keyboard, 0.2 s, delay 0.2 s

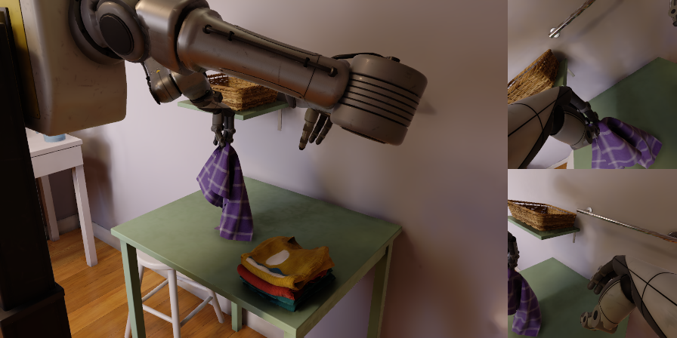R 134 329 1049, -32 92 21, 41 -7 91, 42, tips 14 22 134, 25 80 135, 6 80 135, -12 80 131. L -89 380 1173, -1 100 0, -55 0 -83, 0, tips 19 -51 131, 27 -62 136, 5 -58 135, -11 -53 131. Base. Camera 662, 0 36 93, 100 0 0

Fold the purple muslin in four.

L> d7 f16 w12
